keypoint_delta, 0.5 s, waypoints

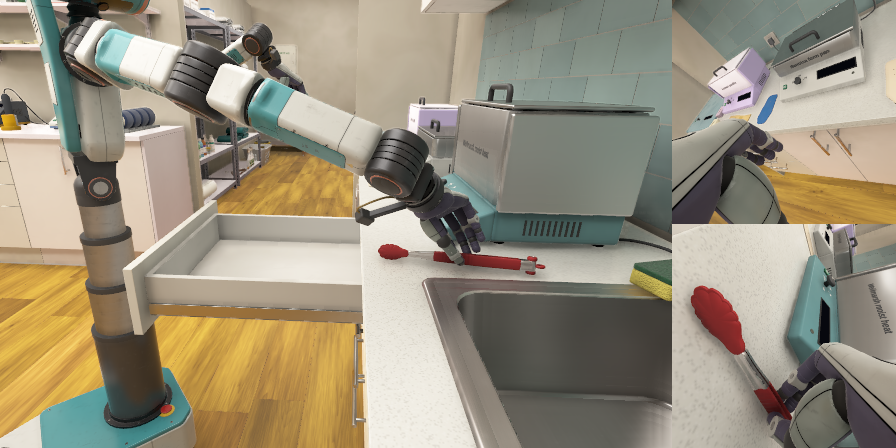R 212 262 591, 54 82 -19, 33 0 94, 6, tips 17 36 119, 23 56 121, 5 60 121, -12 56 120, -28 58 108. L -142 63 1309, 0 100 0, -79 0 -62, 93, tips 15 10 122, 21 -103 119, 4 -105 123, -13 -106 119, -28 -102 98. Camera 424, 1 33 94, 100 -2 0

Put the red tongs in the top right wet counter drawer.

R498500496500500506496500494t501527487i496477489m500487496r500494500l500494499 L499501498500499499500499500
